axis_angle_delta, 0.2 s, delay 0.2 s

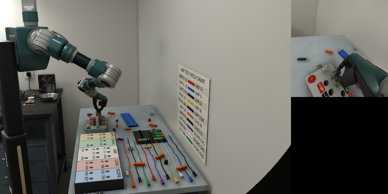R 424 -5 86, 6 20 -98, 100 1 6, 5, tips 15 32 124, 16 61 125, 7 44 64, -10 43 57, -21 41 52. Base. Camera -447 -1554 627, 61 75 -26, 78 -63 -1

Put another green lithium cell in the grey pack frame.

position: 0.0 0.0 -1.1; gripper: 0.0; thumb: 0.1 0.6 -0.2; index: 0.1 -0.7 -0.2; middle: 0.0 0.0 0.0; ring: 0.0 0.0 0.0; little: 0.0 0.0 0.0
